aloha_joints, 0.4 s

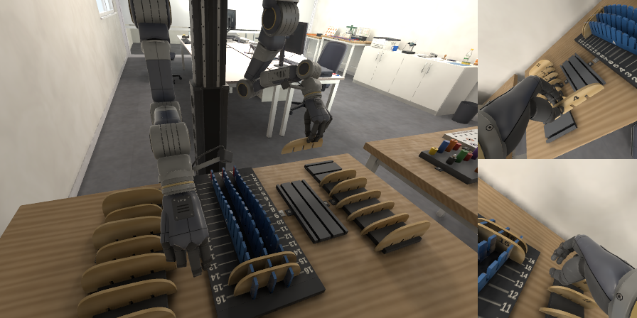R joints -1 29 1 73 1 -55 0, 642 -192 112, 16 2 -99, 99 -1 16, 14, tips 15 32 125, 24 62 126, 6 61 125, -10 40 66, -21 39 59. L joints 17 -21 12 133 22 -77 -26, 325 270 146, 3 0 -100, -100 3 -3, 1, tips 15 -39 124, 24 -56 125, 6 -55 125, -9 -41 58, -21 -40 52. Torso joints 688. Base. Camera 877 -217 517, -76 30 -58, 33 94 6
[0.299, -0.372, 0.202, 2.318, 0.380, -1.340, -0.462, 0.01, 0.015, -0.039, 0.124, 0.024, -0.056, 0.125, 0.006, -0.055, 0.125, -0.009, -0.041, 0.058, -0.021, -0.040, 0.052, -0.009, 0.497, 0.017, 1.276, 0.017, -0.965, -0.001, 0.15, 0.015, 0.032, 0.125, 0.024, 0.062, 0.126, 0.006, 0.061, 0.125, -0.010, 0.040, 0.066, -0.021, 0.039, 0.059, 0.688, 0.000, 0.000, 0.000]

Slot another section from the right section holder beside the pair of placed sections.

[0.149, -0.388, -0.200, 2.320, -0.068, -1.256, -0.020, 0.00, 0.016, -0.054, 0.118, 0.023, -0.048, 0.122, 0.005, -0.046, 0.122, -0.010, -0.042, 0.057, -0.021, -0.041, 0.051, 0.100, 0.517, 0.046, 1.262, 0.097, -1.030, -0.152, 0.15, 0.015, 0.033, 0.125, 0.024, 0.062, 0.126, 0.007, 0.062, 0.125, -0.010, 0.040, 0.066, -0.022, 0.039, 0.059, 0.688, 0.000, 0.000, 0.000]
